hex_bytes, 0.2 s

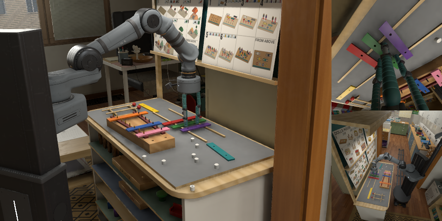R 82 549 1542, 0 100 0, 49 0 -87, 52. Base. Camera 586, -1 31 95, 100 4 0

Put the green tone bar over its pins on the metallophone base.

7FE800834800800800985800800800
